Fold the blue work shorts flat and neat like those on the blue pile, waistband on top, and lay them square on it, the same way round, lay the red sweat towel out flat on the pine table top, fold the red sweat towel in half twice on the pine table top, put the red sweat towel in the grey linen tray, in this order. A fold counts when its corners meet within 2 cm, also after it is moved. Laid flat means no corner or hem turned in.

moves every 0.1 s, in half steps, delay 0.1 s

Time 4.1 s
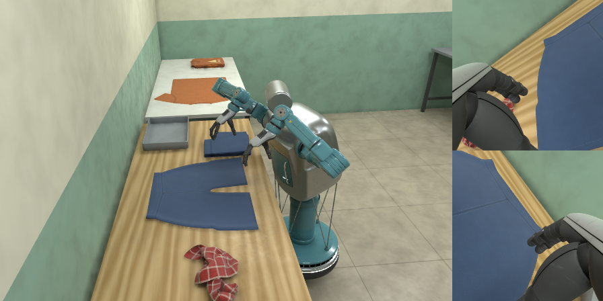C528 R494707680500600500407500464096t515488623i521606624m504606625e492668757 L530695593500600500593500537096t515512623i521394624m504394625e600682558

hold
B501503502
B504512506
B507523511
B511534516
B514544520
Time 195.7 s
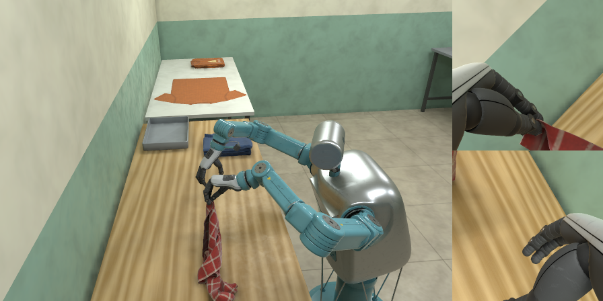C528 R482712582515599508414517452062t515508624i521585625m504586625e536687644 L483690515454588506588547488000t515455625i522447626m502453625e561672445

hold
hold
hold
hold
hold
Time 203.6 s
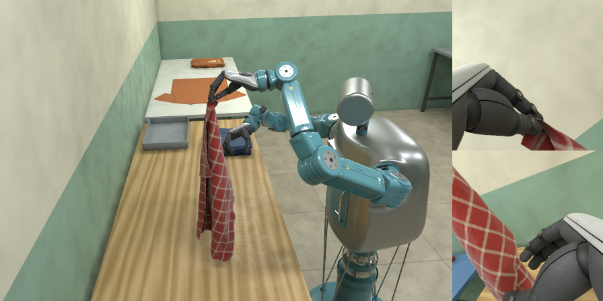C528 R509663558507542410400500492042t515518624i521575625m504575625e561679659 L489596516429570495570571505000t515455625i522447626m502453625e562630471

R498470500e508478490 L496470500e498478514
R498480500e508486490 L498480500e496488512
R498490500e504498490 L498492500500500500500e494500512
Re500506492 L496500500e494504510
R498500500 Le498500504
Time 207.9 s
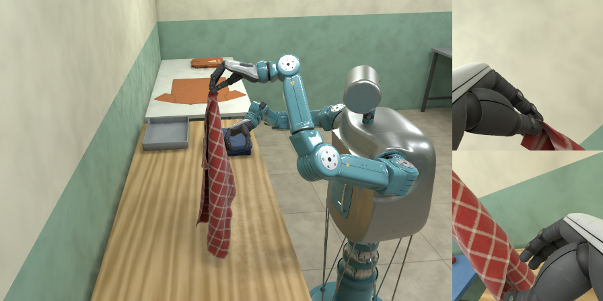C528 R509663558507542410400500492042t515518624i521575625m504575625e564680658 L491591515429570506570571494000t514455625i522448626m502453625e561631469

R502524504 L512500498502520500500
R504526504 L512500498502520500500
R504524504 L512500498500522500500
R502526502 L512500498500524502500
R502528502 L512500498500526502500
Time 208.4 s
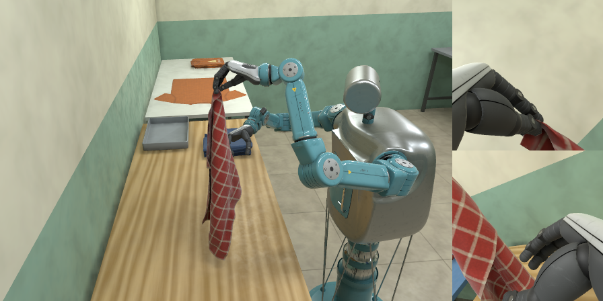C528 R510670559507542410400500492042t515518624i521575625m504575625e567683660 L494591516432570520567571480000t514455625i522448626m502453625e562635464

R502530504 L512502498502526500500
R502528506 L514500498502526500500
R504530506 L514502498500526500500
R504530504 L514500498500526500500
R504530504 L514500498500526500500
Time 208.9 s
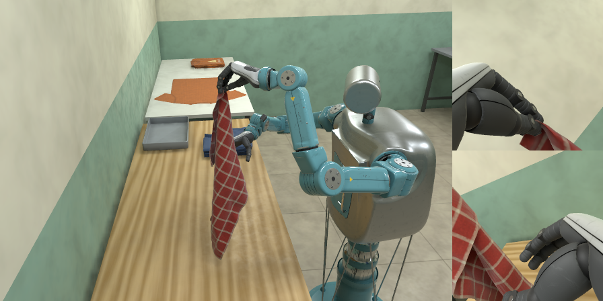C528 R511678561507542410400500492042t515518624i521575625m504575625e571687662 L498591516438570536560572465000t514455625i522449626m502453626e562639461

R504530504500500498500 L512502498502526500500
R502530504 L512502498502526500500
R502532504 L512500498500526500500
R504532506 L512500500500528500500
R504530506 L512500500500526500500
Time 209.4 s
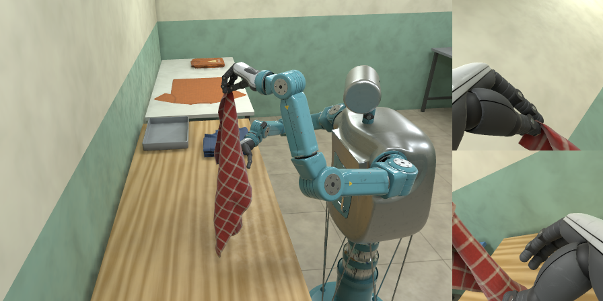C528 R511686562507542410400500492042t515518624i521575625m504575625e575690663 L502591516449569551550572452000t513454625i522449626m502452626e561640461

R502528504 L512502500500526500500
R502528502e510504506 L512502498502524502500
R504528504e510502506 L512502498502524500500
R502526504e510506506 L510500498500522500500
R502524504 L510498500500522500500
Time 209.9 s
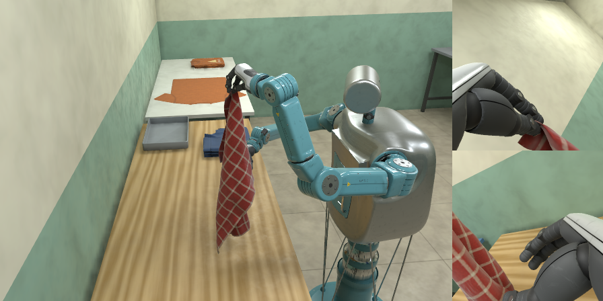C528 R512694563507542410400500492042t515518624i521575625m504575625e577691664 L506592516462569562537573442000t513454625i522449626m502451626e561640463

R502524504 L510500502500522500500
R502522504 L510500500500520500500
R502520502 L510500500500518500500
R502518502 L508500500502516500500
R502518502 L506502500500516500500
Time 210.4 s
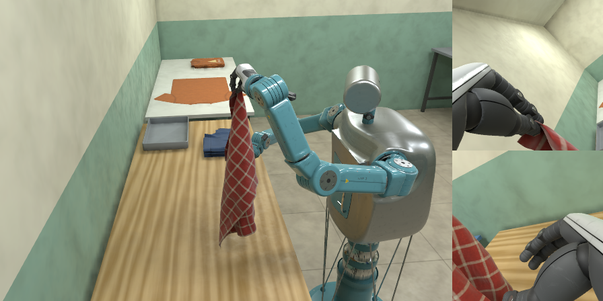C528 R513700564507542410400500492042t515518624i521575625m504575625e579693665 L509591517474568568525573436000t512454625i521450626m502451627e560638466

R502516502 L506502500500514500500
R502514502 L506500500500512500500
R502512502 L506500500500510500500
R502508502 L502500500500506500500
L500500500
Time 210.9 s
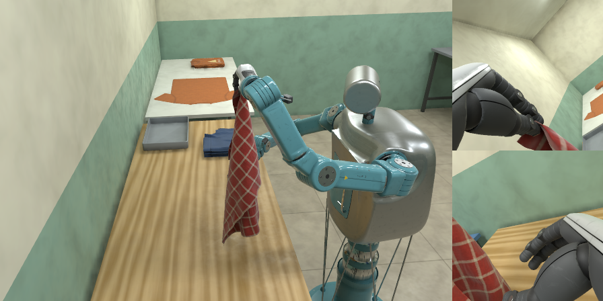C528 R513704564507542410400500492042t515518624i521575625m504575625e581694665 L511592517482568571517573434000t512454625i521450625m501451627e560635468

hold
hold
hold
hold
hold
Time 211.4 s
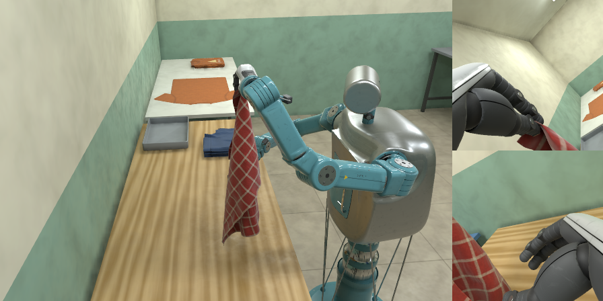C528 R513704564507542410400500492042t515518624i521575625m504575625e581694665 L511592517482568571517573434000t512454625i521450625m501451627e560635468

hold
hold
hold
hold
hold
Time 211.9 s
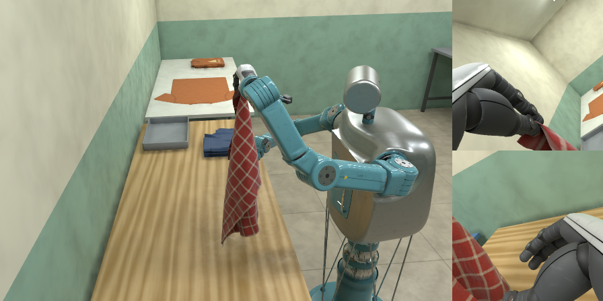C528 R513704564507542410400500492042t515518624i521575625m504575625e581694665 L511592517482568571517573434000t512454625i521450625m501451627e560635468

hold
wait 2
R496508492498494500500
R492514486496488500500
R490516482494484500500
R488520480494480498500
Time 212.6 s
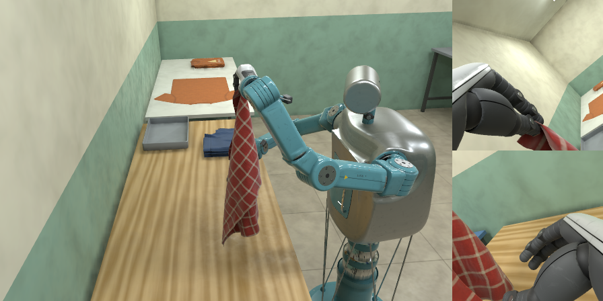C528 R512706562514540409401500485042t515518624i521575625m504575625e578693663 L511592517482568571517573434000t512454625i521450625m501451627e560635468

R486522478492476498500
R486522474492474498500
R488522470492472498500
R492520466492470498500
R496520466492470498500
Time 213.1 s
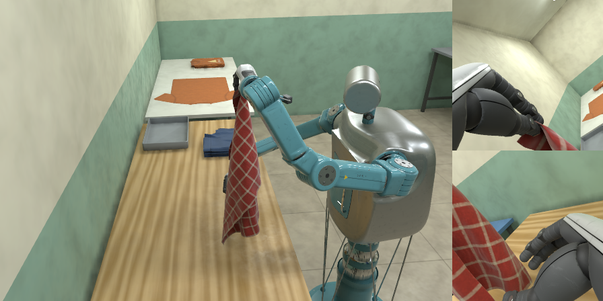C528 R510712554538532413408501460042t515518624i521575625m504575625e571700650 L511592517482568571517573434000t512454625i521450625m501451627e560635468

R496518466492468496500
R496516466492468496500
R498516464494470496500
R498514466494472496500
R500512470496472498500
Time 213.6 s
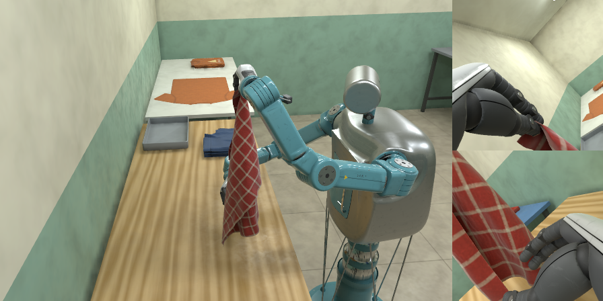C528 R511716545563524426424500435042t515518624i521575625m504575625e562702630 L511592517482568571517573434000t512454625i521450625m501451627e560635468

R500510472496476498500
R498508474498478496500
R498506478498482496500
R500504482500486498500
R502504490500492500500
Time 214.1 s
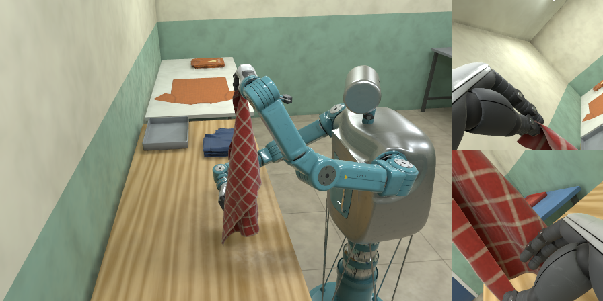C528 R511718539576520439438500422042t515518624i521575625m504575625e554695612 L511592517482568571517573434000t512454625i521450625m501451627e560635468

R500502498500496500500
hold
hold
R500500500
hold
hold
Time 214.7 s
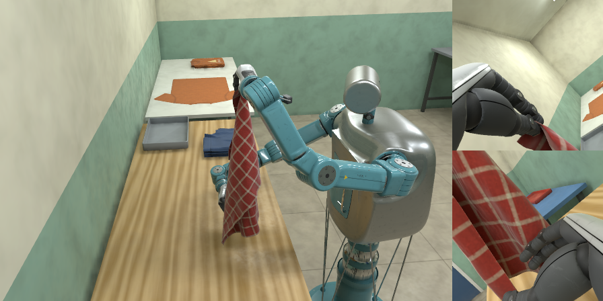C528 R511718539578520440439500421042t515518624i521575625m504575625e553693610 L511592517482568571517573434000t512454625i521450625m501451627e560635468

R504502498t500502500
R510502494t500508499i500496500m500498500
R514502492t500503500i500498500
R516504490t500505499i500497500
R516504490t501511498i500493499m500496499
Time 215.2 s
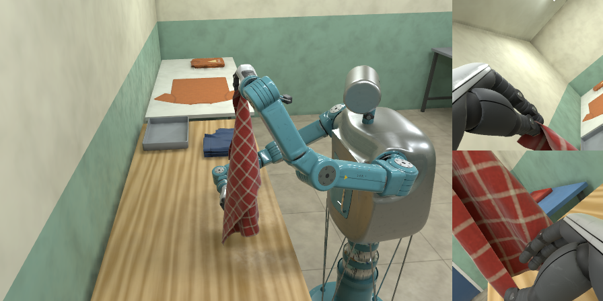C528 R514718538578520440439500421035t515523624i521572625m504573625e555697612 L511592517482568571517573434000t512454625i521450625m501451627e560635468

R518502488t500498500i501500500m500499500
R518502488i500502501
R518504490t499493501i500504501e508510516
R516504492i500501500
R510502494
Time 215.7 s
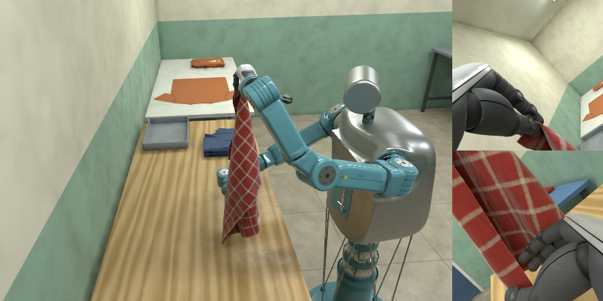C528 R518719535577521440439500421035t515522624i521572626m504572625e558700616 L511592517482568571517573434000t512454625i521450625m501451627e560635468

R506500496
hold
hold
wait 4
Rt500504500i500496500m500497500
Rt500505500i500495500m500496500
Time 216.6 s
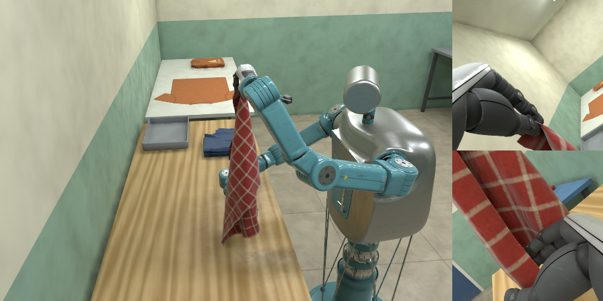C528 R519719534578520440439500421034t515522624i521571625m504571625e558701617 L511592517482568571517573434000t512454625i521450625m501451627e560635468

Rm500496500
Rt500504500i500495500m500496500
Rt500503500i500495500m500496500
Rt500503500i500495500m500496500
Rt500504500i500495500m500496500
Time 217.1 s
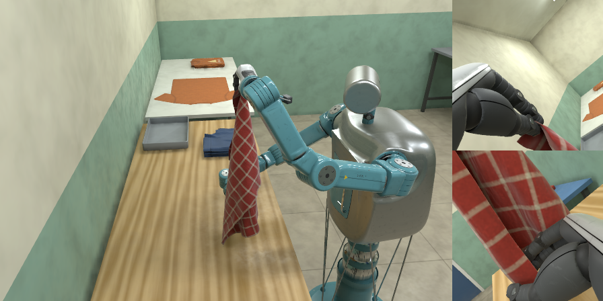C528 R519719534578520440439500421020t515528624i521563625m504565625e558701617 L511592517482568571517573434000t512454625i521450625m501451627e560635468

Rt500504500i500495500m500496500
Rt500504500i500495500m500496500
Rt500504500i500495500m500496500
Rt500504500i500495500m500496500
Rt500504500i500494500m500495500
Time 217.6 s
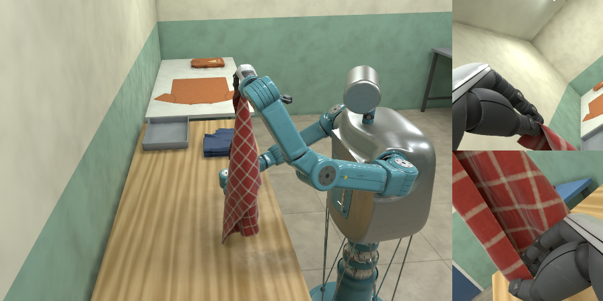C528 R519719534578520440439500421008t516534624i521555626m504559625e558701617 L511592517482568571517573434000t512454625i521450625m501451627e560635468

Rt500504500i500495500m500495500
Rt500504500i500494499m500495500
Rt499504500i500494498m500495500
Rt500505500m500495500
Rt500507500m500495500
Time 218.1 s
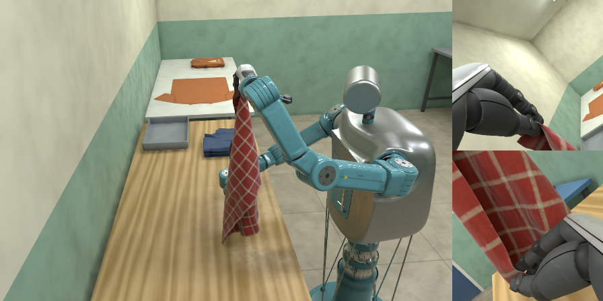C528 R519719534578520440439500421000t515537625i522551626m504551625e558701617 L511592517482568571517573434000t512454625i521450625m501451627e560635468

Rt500504499i499499500m500499500
Rt501509497i498494498m500498499
Rt501514495i498490497m500496498
Rt502517495i499489496m500495498
hold
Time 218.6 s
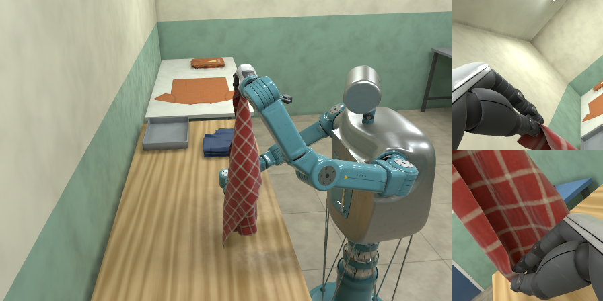C528 R519719534578520440439500421000t514538625i521550626m504549625e558701617 L511592517482568571517573434000t512454625i521450625m501451627e560635468

Rt502517494
Rt502517494i498489496m501495498
hold
hold
hold
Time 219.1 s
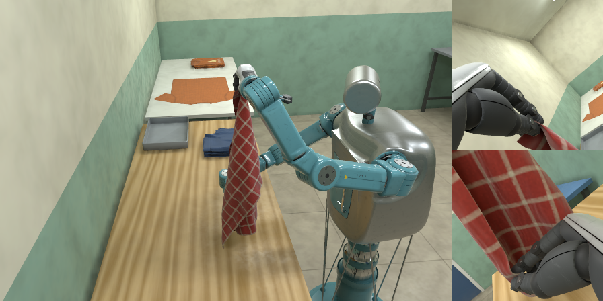C528 R519719534578520440439500421000t514538625i522550625m504549626e558701617 L511592517482568571517573434000t512454625i521450625m501451627e560635468

hold
hold
hold
hold
hold
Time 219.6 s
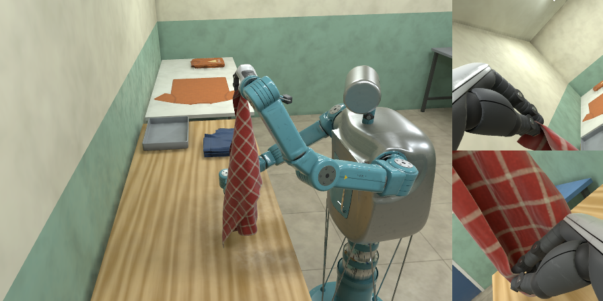C528 R519719534578520440439500421000t514538625i522550625m504549626e558701617 L511592517482568571517573434000t512454625i521450625m501451627e560635468

hold
hold
hold
hold
hold
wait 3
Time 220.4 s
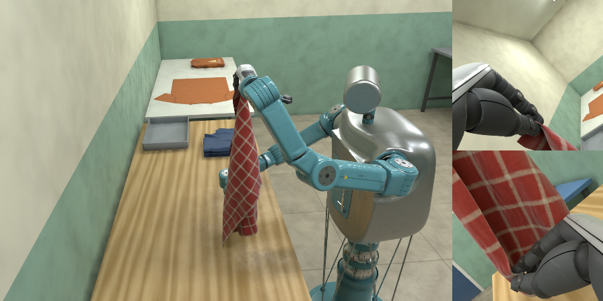C528 R519719534578520440439500421000t514538625i522550625m504549626e558701617 L511592517482568571517573434000t512454625i521450625m501451627e560635468

hold
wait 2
R498500500 L502500500
R490494502500504504500 L508498500
R480488506500510508500 L514498500
R474490510500512510500 L520500500498502500500
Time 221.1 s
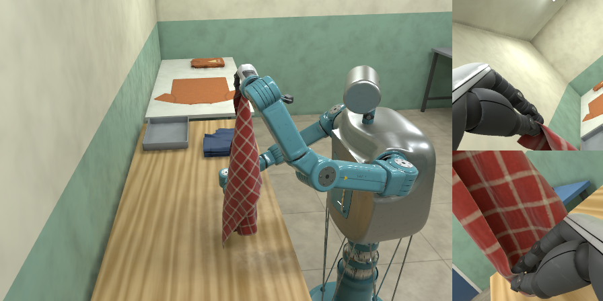C528 R517718535575523438436498423000t514538625i522550625m504549626e558700618 L512592517482568571517573434000t512454625i521450625m501451627e560636467

R472492510500512510500 L522500500
R472490510500514510500 L524498500498500498500
R470488512500514512500 L524498500498500498500
R468486514500516512500 L526500500496500498500
R468484514500516512500 L528500498
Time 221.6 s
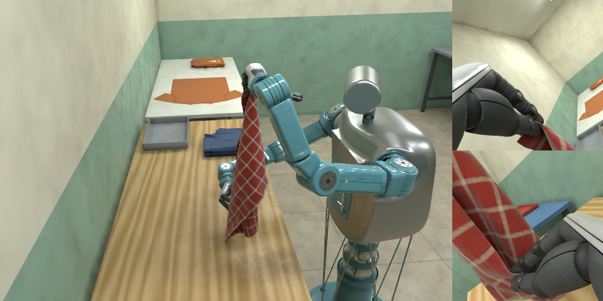C528 R508716537563530429427491432000t514538625i522550625m504549626e558700622 L519592517483570569518571432000t512454625i521450625m501450627e560638465

R468484516500516514500 L528498498
R466482516502518514500 L528498498498502500500
R464482516504518514500 L530498496
R464480518504518514500 L530498496498500500500
R466478518504520516500 L530500494498500498500
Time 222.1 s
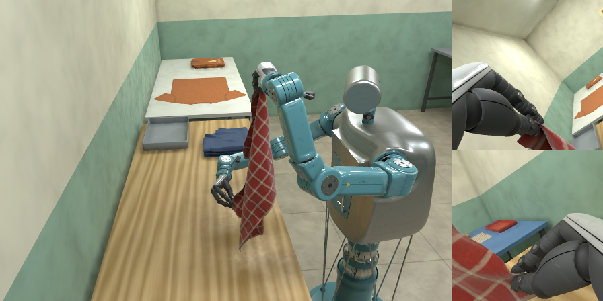C528 R498711541547539420419482444000t514538625i522549625m504549626e558699627 L527591516483572568518570431000t512454625i521450625m501450627e561640462

R466476520504520516500 L528500494496502498500
R468474522504520514500e500486530 L528500496
R468472524506520514500 L528498494498500500500
R470472524508520514500 L526500492
R472472524510520514500 L524498492498500500500
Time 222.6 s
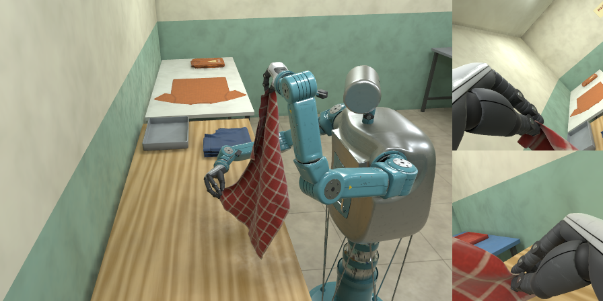C528 R489704547525548416413473459000t514538625i522549625m504549626e558695635 L534591514483573566519568429000t512454624i521450625m501450627e562641459

R474470526510520514500 L522498492
R478466528510518514500 L522498490498502498500
R484466528510518514500 L516500488
R486466530512516512500 L512500488
R492464532512516510500 L508500488500500500500
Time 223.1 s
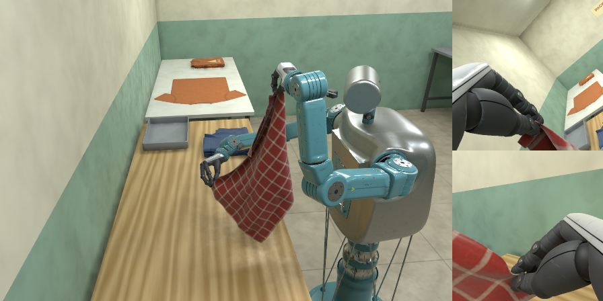C528 R482696555504558419411465471000t514538625i522549625m504549626e558688644 L539591511484574565519567428000t512454624i521450625m501450627e563641457

R496462532512516510500 L506500488
R500460536514514510500 L504502486
R499458540514512510500 L502504482
R499454542514512508500 L500508478
R501452546516514508500 L500512478
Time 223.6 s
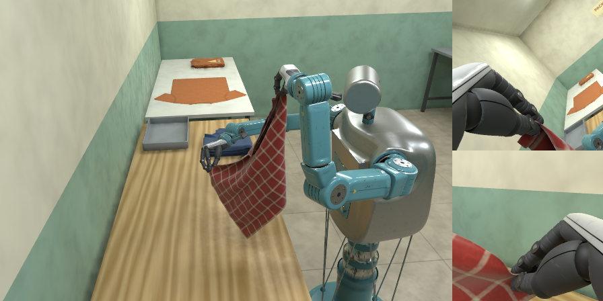C528 R481685565487568427411460478000t514538625i522549625m504549626e560678654 L540592507484574565519567428000t512454624i521450625m501450627e564642455

R503448548516514508500 L500514476502502500500
R503446550516512506500 L500516474
R503446550516512506500 L500518474
R505444550516512506500e514460526 L500518474500502500500
R505444548516512506500e514460524 L500520472502502500500
